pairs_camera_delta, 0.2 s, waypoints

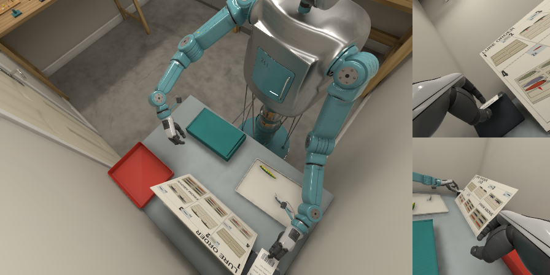R -111 9 961, 51 47 72, -6 85 -52, 8, tips 16 30 124, 15 63 125, 7 44 74. L 254 453 784, -51 77 39, 44 -15 88, 7, tips 16 -31 124, 16 -62 125, 6 -44 74. Base. Camera 1005, -11 -40 -91

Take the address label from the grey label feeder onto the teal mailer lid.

R: position x=+0 y=+0 z=+0 grip=-1 thumb thumb_x=+0 thumb_y=+0 thumb_z=+0 index index_x=+0 index_y=+0 index_z=+0 middle middle_x=+0 middle_y=+0 middle_z=+0 | L: position x=-4 y=+9 z=+0 rotation rx=+0.1 ry=+0.1 rz=-0.2 grip=-3 thumb thumb_x=-1 thumb_y=-3 thumb_z=+0 index index_x=+0 index_y=+3 index_z=+0 middle middle_x=+0 middle_y=+0 middle_z=+0 | base forward=+0 left=+0 turn_left=+0.0
